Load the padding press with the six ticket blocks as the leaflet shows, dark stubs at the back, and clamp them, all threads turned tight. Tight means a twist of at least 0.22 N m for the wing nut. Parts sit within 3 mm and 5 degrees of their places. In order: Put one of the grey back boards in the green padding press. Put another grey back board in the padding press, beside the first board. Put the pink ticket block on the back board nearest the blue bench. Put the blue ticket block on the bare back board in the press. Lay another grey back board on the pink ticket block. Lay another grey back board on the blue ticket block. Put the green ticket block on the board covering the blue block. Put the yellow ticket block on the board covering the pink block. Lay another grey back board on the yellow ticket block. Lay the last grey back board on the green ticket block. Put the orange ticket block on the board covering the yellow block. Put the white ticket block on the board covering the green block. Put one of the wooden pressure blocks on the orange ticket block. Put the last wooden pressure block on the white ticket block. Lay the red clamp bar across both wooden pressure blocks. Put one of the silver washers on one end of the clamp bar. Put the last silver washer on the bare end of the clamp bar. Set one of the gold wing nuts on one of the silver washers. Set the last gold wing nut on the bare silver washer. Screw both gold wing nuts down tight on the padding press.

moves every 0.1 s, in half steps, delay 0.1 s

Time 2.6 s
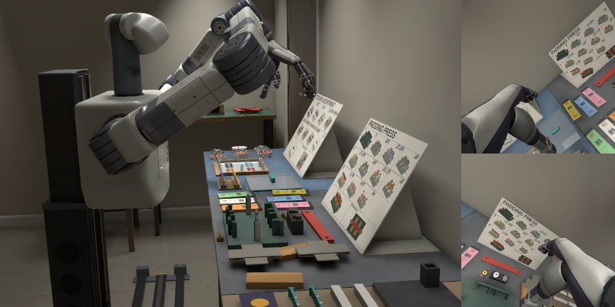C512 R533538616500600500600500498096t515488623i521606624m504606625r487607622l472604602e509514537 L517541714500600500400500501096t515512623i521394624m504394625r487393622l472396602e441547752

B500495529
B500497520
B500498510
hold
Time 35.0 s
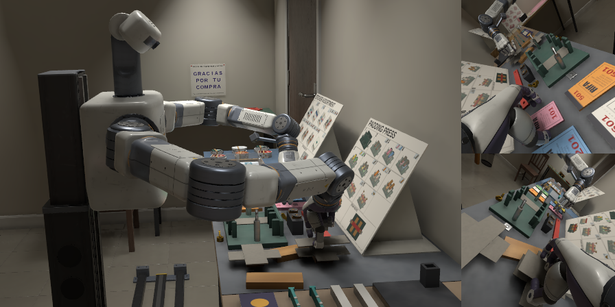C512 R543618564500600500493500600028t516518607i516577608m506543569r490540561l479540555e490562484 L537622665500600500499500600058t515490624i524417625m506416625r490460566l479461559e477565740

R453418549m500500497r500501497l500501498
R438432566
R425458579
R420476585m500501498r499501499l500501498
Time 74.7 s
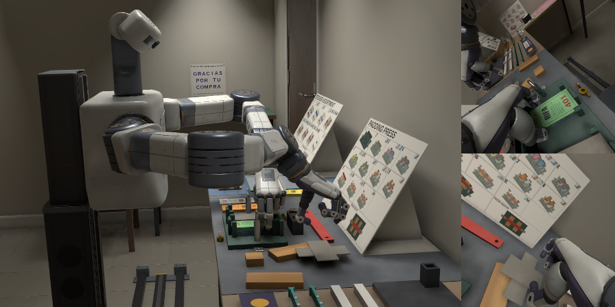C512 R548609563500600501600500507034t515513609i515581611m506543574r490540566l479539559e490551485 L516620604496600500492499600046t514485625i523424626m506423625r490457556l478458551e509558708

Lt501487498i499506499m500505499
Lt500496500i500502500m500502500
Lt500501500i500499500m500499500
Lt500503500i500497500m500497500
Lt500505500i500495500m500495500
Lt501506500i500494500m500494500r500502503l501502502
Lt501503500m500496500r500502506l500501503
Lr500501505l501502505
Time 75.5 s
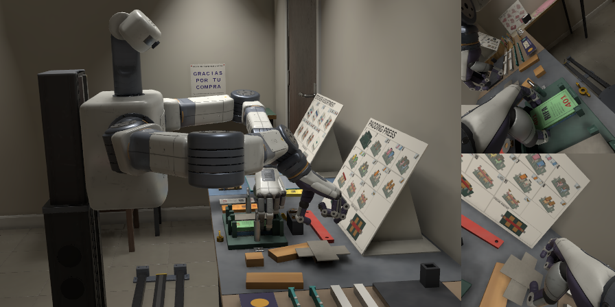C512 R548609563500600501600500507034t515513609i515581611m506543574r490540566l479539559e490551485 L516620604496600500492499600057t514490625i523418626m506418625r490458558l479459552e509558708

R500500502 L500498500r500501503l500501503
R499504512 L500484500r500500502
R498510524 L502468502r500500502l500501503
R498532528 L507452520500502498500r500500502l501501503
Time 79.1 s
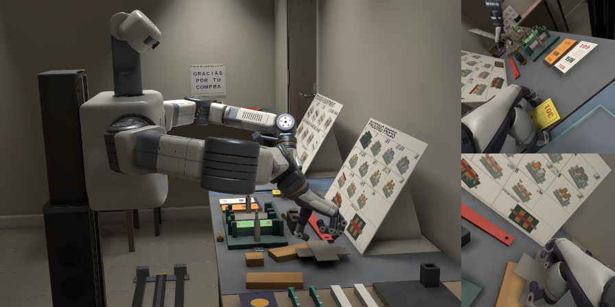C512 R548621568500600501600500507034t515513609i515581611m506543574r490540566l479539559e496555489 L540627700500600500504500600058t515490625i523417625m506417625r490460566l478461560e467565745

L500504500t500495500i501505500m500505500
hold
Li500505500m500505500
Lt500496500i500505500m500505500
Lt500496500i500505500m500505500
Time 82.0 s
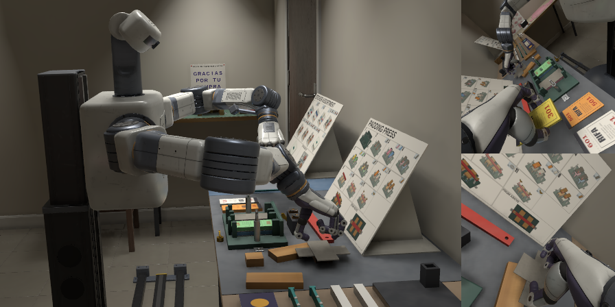C512 R548621568500600500600500507034t515513609i515581611m506543574r490540566l479539559e496555489 L520599659501600501498499600045t515485624i524425625m506425625r490458556l478458551e469556745

L449500395498496500500e550482473
L449500395
L449504395500496500500
L450510397
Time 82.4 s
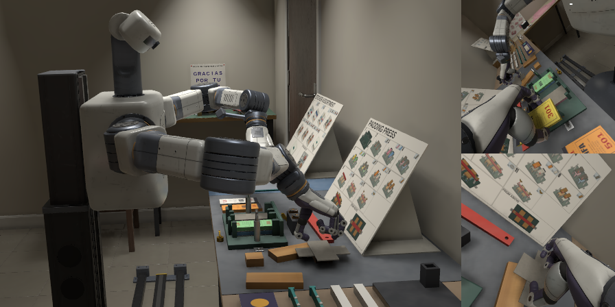C512 R548621568500600500600500507034t515513609i515581611m506543574r490540566l479539559e496555489 L511599639501600501495499600045t515485624i524425625m507425625r490457556l478458551e480552739

L457530413498496498500
L468548434
L480554463e532516474
L491546483e517512485
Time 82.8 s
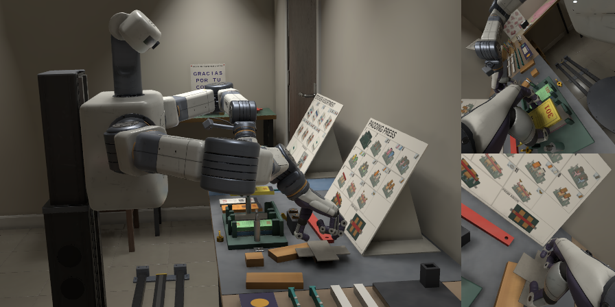C512 R548621568500600500600500507034t515513609i515581611m506543574r490540566l479539559e496555489 L504607626502600501494499600045t515485624i524425625m507425625r490457556l478458551e491553731

L498528498
L500514500
hold
L500502500
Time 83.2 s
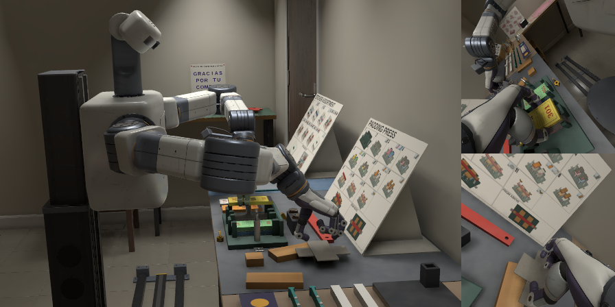C512 R548621568500600500600500507034t515513609i515581611m506543574r490540566l479539559e496555489 L504611625502600500494500600045t515485624i524425625m507425625r490457556l478458551e491554730

hold
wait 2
R500508500 L500504500500500506500
R500516500498500500500 L500508498499500510500
R500522500 L500512498499500510500
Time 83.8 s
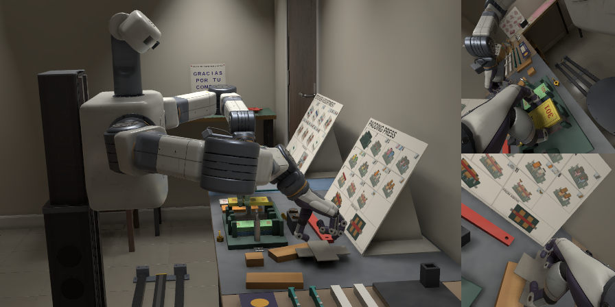C512 R548622568500600500600500507034t515513609i515581611m506543574r490540566l479539559e496556489 L504611625499600500494500600045t515485624i524425625m507425625r490457556l478458551e491555730

R500520500 L500514500
R500516500 L502518500500500500500
R500510500 L502520500
L502524500500500496500
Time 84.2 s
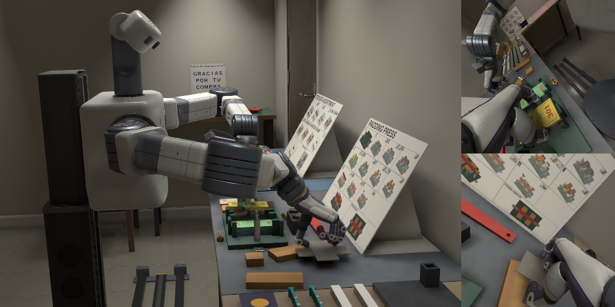C512 R548625568500600500600500507034t515513609i515581611m506543574r490540566l479539559e497557490 L504614625497600500494500600045t515485624i524425625m507425625r490457556l478458551e492557730

L498526500500500494500
L496526500501500492500
L496522500501500492500
L498516500
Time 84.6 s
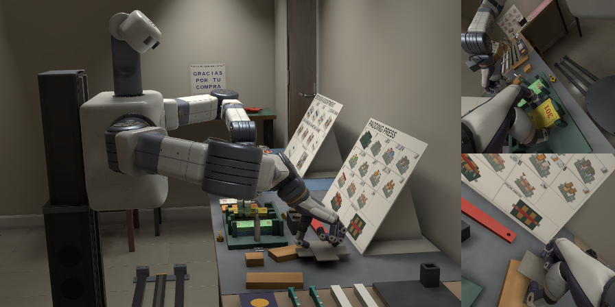C512 R548625568500600500600500507034t515513609i515580611m506543574r490540566l479539559e497557490 L504619625502600500494500600045t515485624i524425625m506425625r490457556l478458551e492559730

L500510500
Ri500500499 L500504500
hold
hold
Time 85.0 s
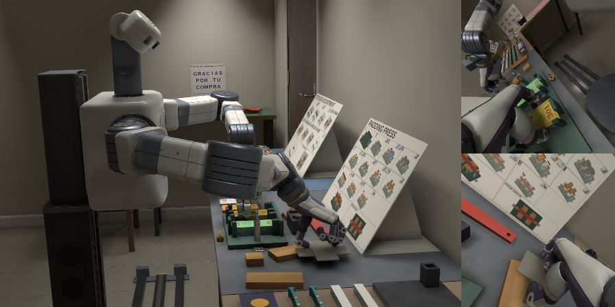C512 R548625568500600500600500507034t515513609i515580610m506543574r490540566l479539559e497557490 L504620625502600500494500600045t515485624i524425625m506425625r490457556l478458551e492560730

R500504500t501505497i501495497 Lt501491499i500504499m500504499
R500508500i501495498 Lt500499500i500500501m500501500
Rt501505497i501495498 Lt500502500i500498500m500498500
Rt501504499i501495500 Lt500504500i500496500m500496500
Rt500503499i500498499 Lt500506500i500492499m500492500r500501502l500501501
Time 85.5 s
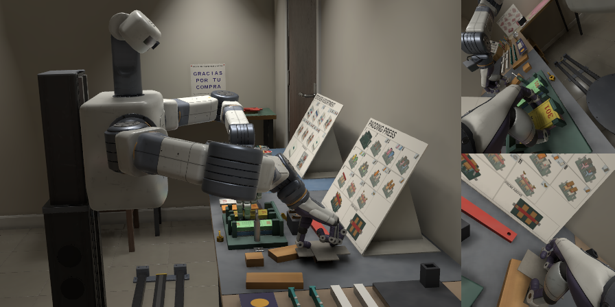C512 R548626568500600500600500507028t516517607i516576608m506543574r490540566l479539559e497558490 L504620625502600500494500600050t515487624i524423626m507422625r490457556l478458551e492560730

Rt500505499i501495499m500500497r500500497l500500498 L500500500r500503503l501502505
R500496500 L500488500t500501500i500496500m500496500r500502506l500501504
R500486500t500504499m500500497r500500497l501500497 L500470500r500501504l501502504
R500470500500494500500m500500497r500500497 L500446506l500501504
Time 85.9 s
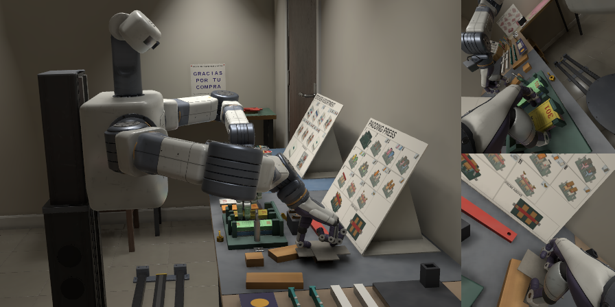C512 R548626568500600500600500507028t516518607i517577608m506543571r490540563l479539557e497557490 L504618625502600500494500600060t515491624i524416625m507416625r490460561l478460555e492559730

R500456500500488498500m500500497r500500497l501501498 L497430516i500501500r500500502l501501504
R498436504500478500500m500500497r500500497l500500498 L493430548r500500502e447466541
R494418508500470500500 L491442580500500502500r500500502e414474561
R487406517500462500500m500500497r500501498l500500498 L487464603500498502500r500500502l500500501
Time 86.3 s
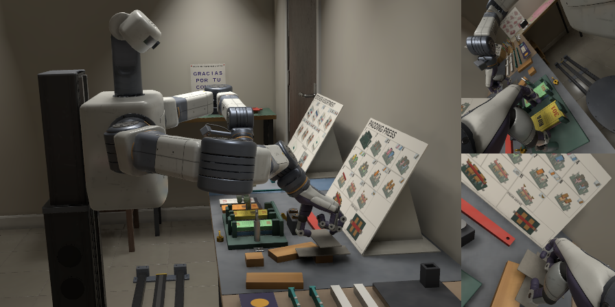C512 R548615569500600500598500519028t516518607i517577608m506544568r490540560l479539555e494553487 L503606633502600500494500600058t515490624i524417625m507416625r490460563l479461559e483553737

R480404525500458500500 L485480613r500500502
R472408538500458500500e488462495 L485490615500498502500r500500502
R463422550500458502500m500501499r500501498l500501499e500460504 L487498613
R452442565500458502500e515466517 L487508605502500504500
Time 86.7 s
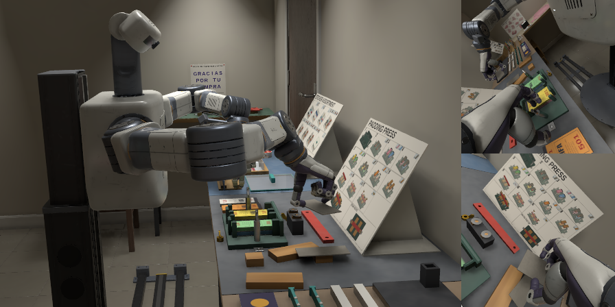C512 R543598575501600500590500545028t516518607i517577608m506544565r490541559l479540553e491546486 L500603654502600500492501600058t515490624i524417625m507416625r490460566l479461559e458556749

R443462575500458502500e525474524 L488518591502500504500
R439482580500458500500e532478530 L492526564
R439492582502458500500 L498530536
R437500584502456500500 L499524514
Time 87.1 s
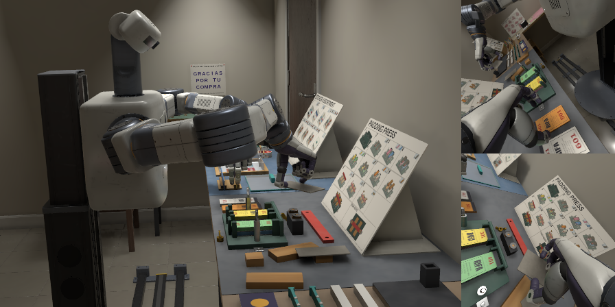C512 R532592590501600499574500567028t516518607i517577608m506544565r490541558l478540553e497541492 L498607667500600500492500600058t515490624i524417625m507416625r490460566l479461559e444558751

R437502584502458502500 L502514504
R437502584500458502500
R437500584500458502500
R435500584500458500500e550486569
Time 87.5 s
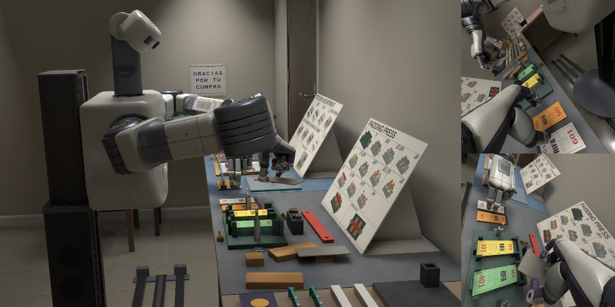C512 R520593606500600499553500585028t516518607i517577608m506544565r490541558l478540553e506539502 L498609668500600500492500600058t515490624i524417625m507416625r490460566l479461559e444558751

R437500582502458500500e546486571
R437502582502456500500e545488577
R441510578502458502500
R456540557500458502500
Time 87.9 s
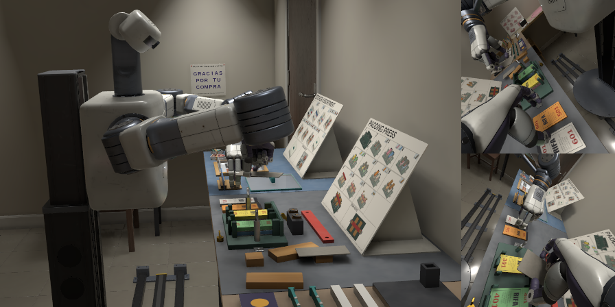C512 R508593621500600500527500596028t516518607i517577608m506544565r490541558l478540553e515537516 L498609668500600500492500600058t515490624i524417625m507416625r490460566l479461559e444558751

R476574535500458500500
R491592513502460500500
R496588504502466500500
R498568500502474500500e508544503
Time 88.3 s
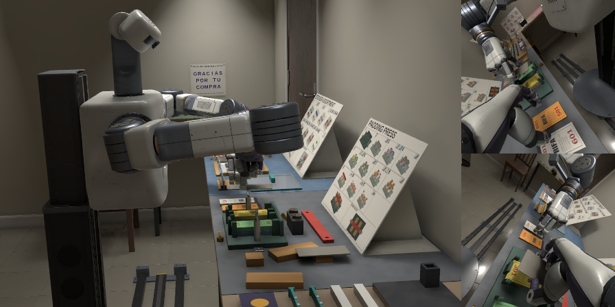C512 R505608626500600500502500600028t516518607i517577608m506544565r490541558l478540553e520548521 L498609668500600500492500600058t515490624i524417625m507416625r490460566l479461559e444558751

R500548500500482500500e504524504
R500528500
R500516500
hold
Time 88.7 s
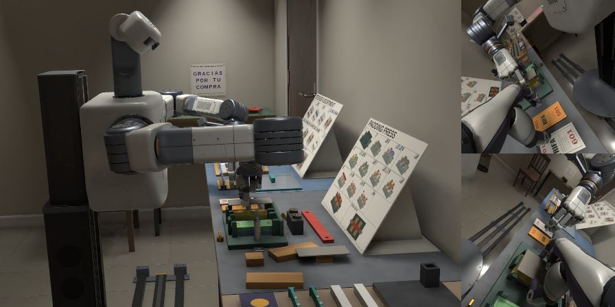C512 R504615626500600500493500600028t516518607i517577608m506544565r490541558l478540553e520552522 L498609668500600500492500600058t515490624i524417625m507416625r490460566l479461559e444559751

hold
hold
R500506498501500508500
R500510498501500514500
R500514498501500512500
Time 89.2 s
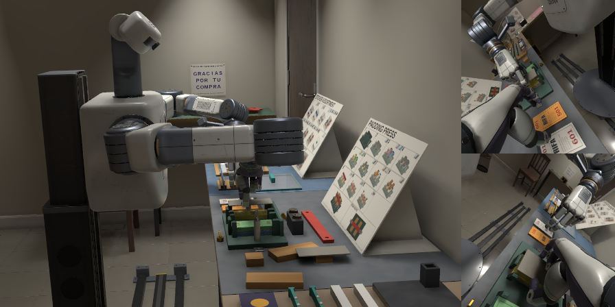C512 R504616626497600500494499600028t516518607i517577608m506544565r490541558l478540553e520553521 L498609668500600500492500600058t515490624i524417625m507416625r490460566l479461559e444559751

R500514500
R502518500
R504518500500500498500
R502518500500500496500
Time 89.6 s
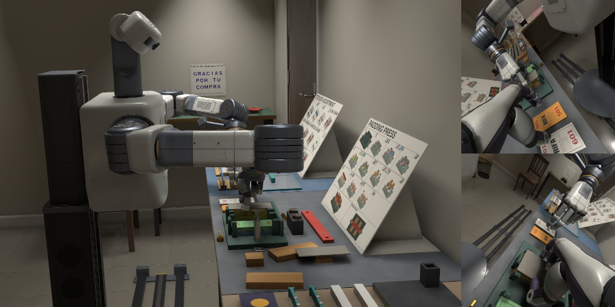C512 R504618626493600501493499600028t516518607i517577608m506544565r490541558l478540553e520556521 L498609668500600500492500600058t515490624i524417625m507416625r490460566l479461559e444559751

R500516500500500494500
R498512500500500494500
R498510500500500494500
R500506500
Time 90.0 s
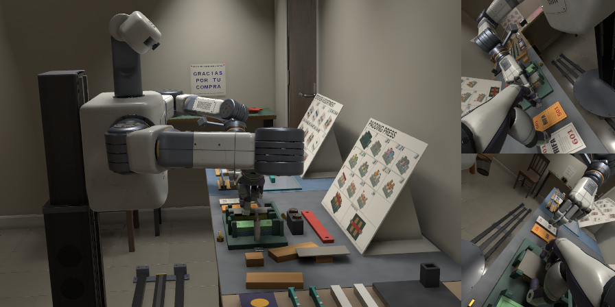C512 R505621626497600501493499600028t516518607i517577608m506544565r490541558l478540553e520557521 L498609668500600500492500600058t515490624i524417625m507416625r490460566l479461559e444559751

R500506500500500496500
hold
hold
hold
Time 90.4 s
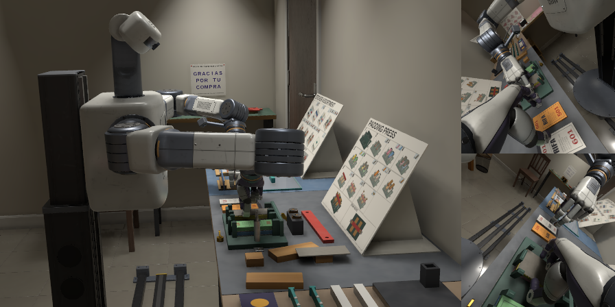C512 R505622626499600501493499600028t516518607i517577608m506544565r490541558l478540553e520557522 L498609668500600500492500600058t515490624i524417625m507416625r490460566l479461559e444559751

Rt500503500i500496499r500501500
Rt500501500i500499500
Rt500499500i500501500r500499500
Rt500497501i500504502r500499500
Rt499496502i499504503
Rm500499504r500500502l500499502
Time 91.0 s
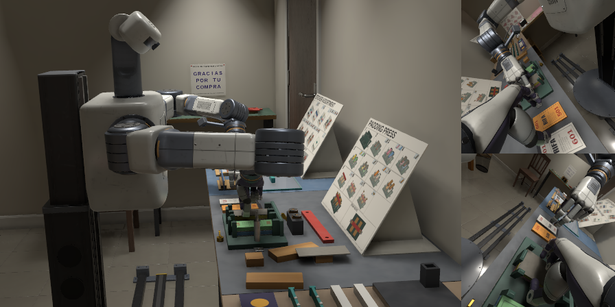C512 R505622626499600501493499600031t516516608i516579609m506544565r490541558l478541553e520557522 L498609668500600500492500600058t515490624i524417625m507416625r490460566l479461559e444559751

R500498500m500500506l500499504 L500502498
R500486500m500500506r500501504l500499503 L501506488
R500470498m500500505r500500504 L502514476
R504448494m500499504l501500502 L502536472
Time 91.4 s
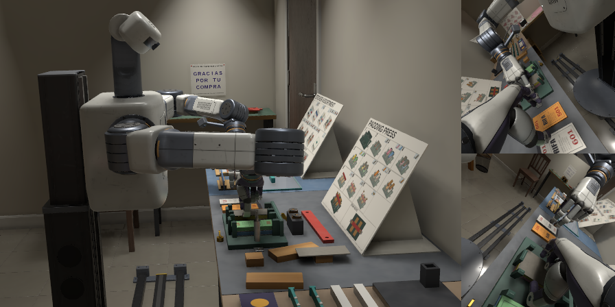C512 R505621626499600501493499600034t515513609i516581611m506544571r490541561l478539556e520556521 L498610667500600500492500600058t515490624i524417625m507416625r490460566l479461559e446559751

R509436485e487454477 L501556478
R527450456m500500501r499500502 L499560488
R547474427l500500502 L500548494
R558496406r500500502 L500530498
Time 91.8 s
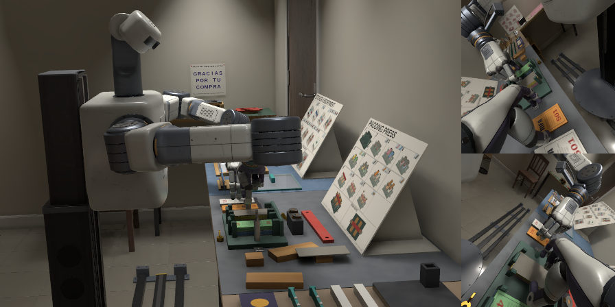C512 R508611621499600501493499600034t515513609i516581611m506543574r490541564l479539558e516550513 L498619663499600500492500600058t515490624i524417625m507416625r490460566l479461559e450560750

R563500400 L502516498
R562500402r500499501l500500501
R560500404498498500500
R562500404e446508440
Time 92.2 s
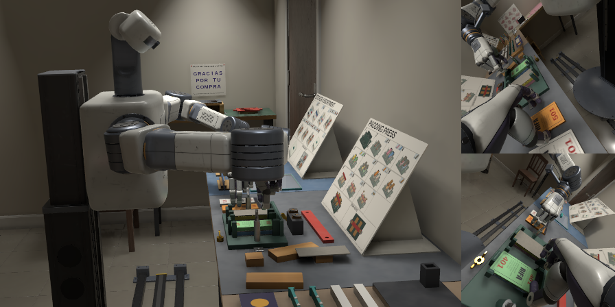C512 R519611602499600501494499600034t515513609i516581611m506543574r490540566l478539559e505554497 L499622663500600500492500600058t515490624i524417625m507416625r490460566l479461559e450561750

R560500404
R562500402
R560502402
R560508404498500498500
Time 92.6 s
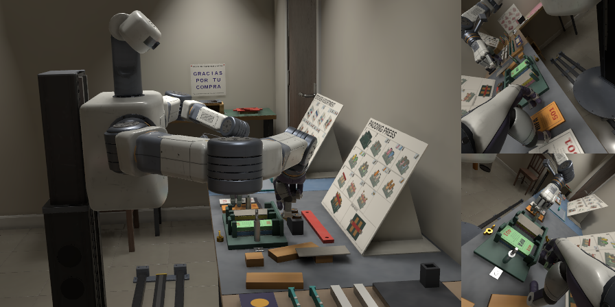C512 R531611584499600501493499600034t515513609i516581611m506543574r490540566l478539560e495557488 L499622663500600500492500600058t515490624i524417625m507416625r490460566l479461559e450561750

R560516408e469510476
R551532419e479510483
R540544434e489510491
R525548459
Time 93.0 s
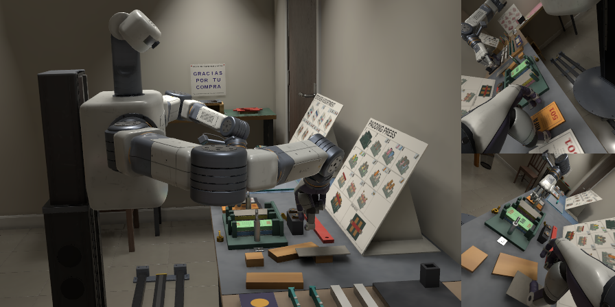C512 R541615567500600501493499600034t515513609i516581611m506543574r490540566l478539560e490559484 L499622663500600500492500600058t515490624i524417625m507416625r490460566l479461559e450561750

R513538481
R504526494
R502514498
hold
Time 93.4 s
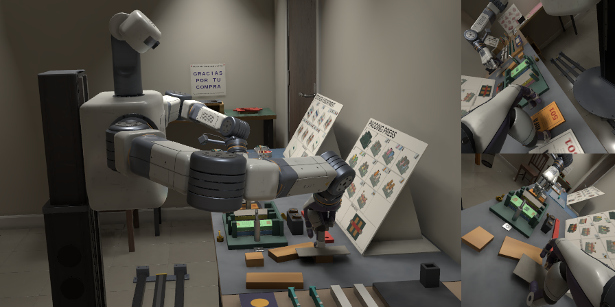C512 R544621563500600500493500600034t515513609i516581611m506543574r490540566l478539560e490561484 L499622663500600500492500600058t515490624i524417625m507416625r490460566l479461559e450561750

hold
hold
R500508502500502500500
R500518500
R500524500
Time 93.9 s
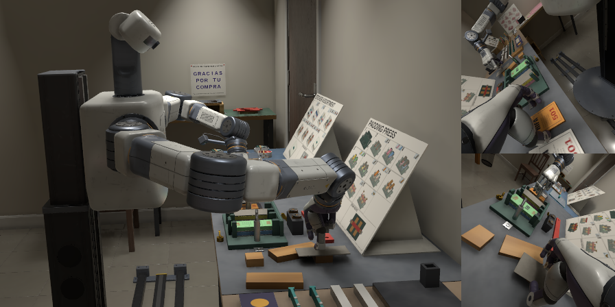C512 R544622563500600500493500600034t515513609i516581611m506543574r490540566l478539560e490561485 L499622663500600500492500600058t515490624i524417625m507416625r490460566l479461559e450561750

R500522500
R500516500
R500510500
R500504500
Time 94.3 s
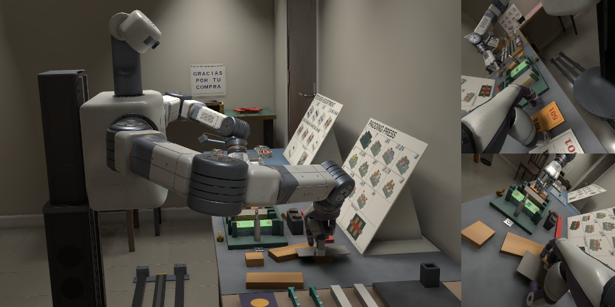C512 R544626563500600500494500600034t515513609i516581611m506543574r490540566l478539560e491563485 L499622663500600500492500600058t515490624i524417625m507416625r490460566l479461559e450561750

hold
hold
R500504500t501505498i501495497
R500506500t501505497
R500506500
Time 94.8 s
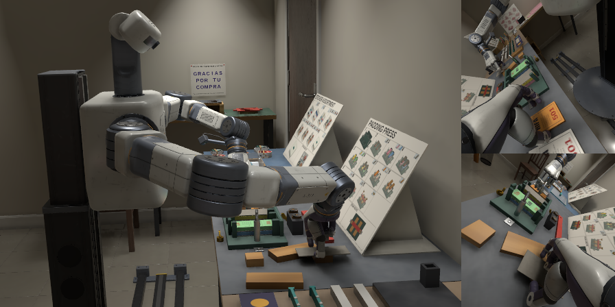C512 R544627563500600500494500600030t516516608i516578609m506543574r490540566l478539560e491563485 L499622663500600500492500600058t515490624i524417625m507416625r490460566l479461559e450561750

Rt500499500i499502500
Rt500500501i500499500r500500499l501500499
Rt500502501i500497500m500500497r500500497l501500497
R500494500t500503500
R500486500t500504498i500496498m500500497r500500497
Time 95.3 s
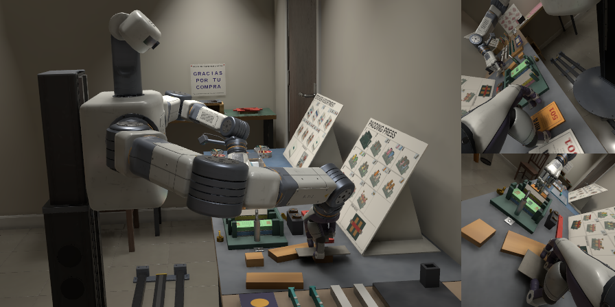C512 R544627563500600500494500600028t516517608i516577608m506544572r490540564l479539558e491563485 L499622663500600500492500600058t515490624i524417625m507416625r490460566l479461559e450561750

R500470500t501506498i501495498m500500497r500500497l500500498
R498452504m500500497l500500498
R487428513t500505499m500500497r500500497l501501498
R474412526m500500497l501501498e494466496 Le500500500
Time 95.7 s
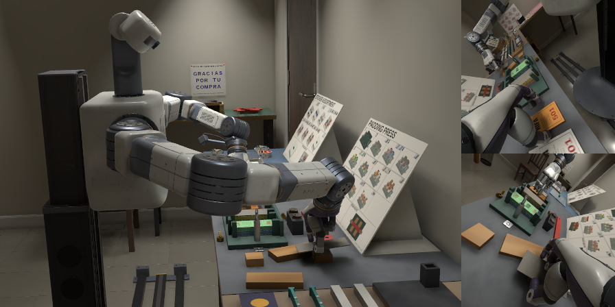C512 R543621564500600500494500600027t517518607i516577608m506544569r490540561l479539555e490561484 L499622663500600500492500600058t515490624i524417625m507416625r490460566l479461559e450561750

R455414547m500500497r500501498l500501498e500466500
R440430564e506470504
R427454579e513476511
R420472585m500501499r500501499l500501499
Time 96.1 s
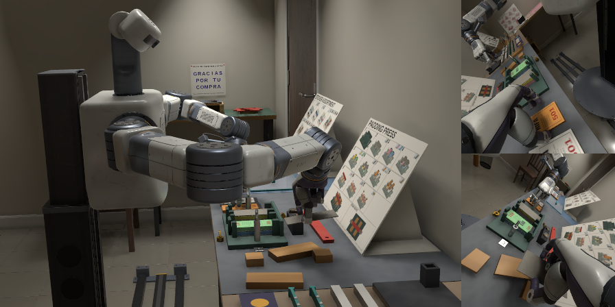C512 R535606573500600500494500600027t516518607i516577608m506544565r490540559l478541553e491555485 L499622663500600500492500600058t515490624i524417625m507416625r490460566l479461559e450560750

R416488589
R414494591 L500498500
R414500589r500501499
R416506585e549480547
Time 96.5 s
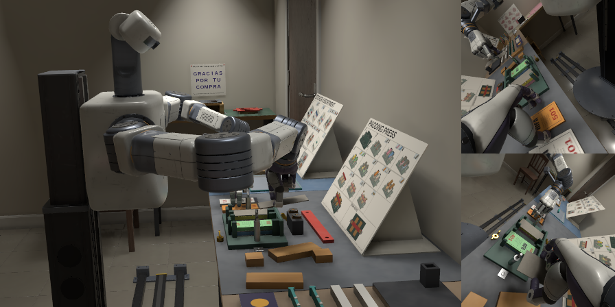C512 R519604589500600500494500600028t516518607i516577608m506545565r490541558l478541552e497552490 L499622663500600500492500600058t515490624i524417625m507416625r490460566l479461559e450561750

R429526574e549488549
R448548555e541506541
R470558530e526520526
R487550513
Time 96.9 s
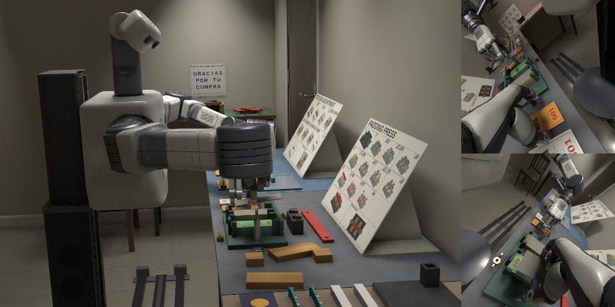C512 R507609602500600499494501600028t516518607i516577608m506545565r490542557l478542552e505552498 L499622663500600500492500600058t515490624i524417625m507416625r490460566l479461559e450561750

R498530502
R500516500
hold
hold
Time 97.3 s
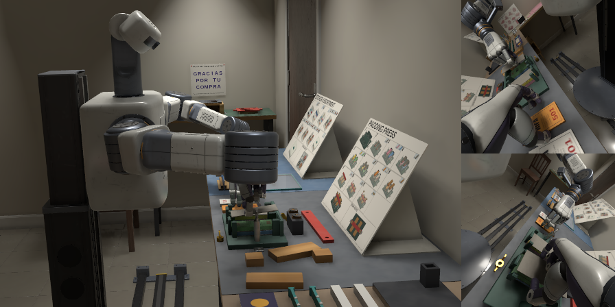C512 R506615603500600500494500600028t516518607i516577608m506545565r490542557l478542552e506554498 L499622663500600500492500600058t515490624i524417625m507416625r490460566l479461559e450561750

hold
R500502500499500510500 L500510500
R500506500501500518500 L498520498
R500508500500500526500 L498526498
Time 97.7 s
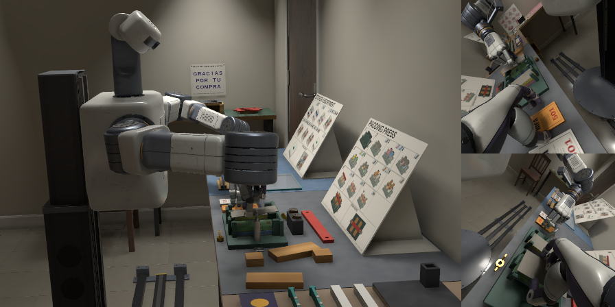C512 R506615603497600500494500600028t516518607i516577608m506545565r490542557l478542552e506555498 L499623663500600500492500600058t515490624i524417625m507416625r490460566l479461559e450561750

R500508500500500524500 L500524500e506500498
R500510500499500518500 L500518500e504496500
R500512500 L500512500
R502516500
